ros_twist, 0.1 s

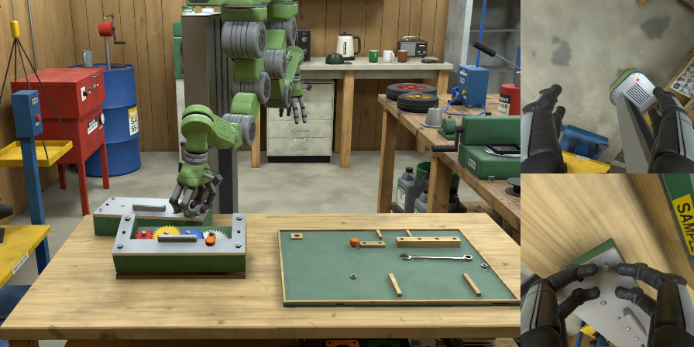R 47 -551 929, -11 4 -99, -32 -95 0, 21, tips 19 -19 131, 18 19 131, -18 18 130, -18 -18 130. L 69 467 978, 0 0 -100, 66 -76 0, 126, tips 18 74 147, 18 -74 147, -18 -74 147, -18 74 147. Base. Camera 633 -1850 1498, -28 91 -31, 96 29 0

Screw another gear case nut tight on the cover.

right_twist: {linear: {x: 0.000, y: 0.000, z: 0.000}, angular: {x: 0.01, y: 0.00, z: 0.17}}
right_gripper: {position: 0.012}
right_thumb: {thumb_x: 0.000, thumb_y: 0.014, thumb_z: 0.000}
right_index: {index_x: 0.000, index_y: -0.013, index_z: 0.000}
right_middle: {middle_x: 0.000, middle_y: -0.012, middle_z: 0.000}
right_ring: {ring_x: 0.000, ring_y: 0.010, ring_z: 0.000}
left_twist: {linear: {x: 0.000, y: 0.000, z: 0.000}, angular: {x: 0.00, y: 0.00, z: 0.00}}
left_gripper: {position: 0.126}
left_thumb: {thumb_x: 0.000, thumb_y: 0.000, thumb_z: 0.000}
left_index: {index_x: 0.000, index_y: 0.000, index_z: 0.000}
left_middle: {middle_x: 0.000, middle_y: 0.000, middle_z: 0.000}
left_ring: {ring_x: 0.000, ring_y: 0.000, ring_z: 0.000}
cmd_vel: {linear: {x: 0.000, y: 0.000}, angular: {z: 0.00}}
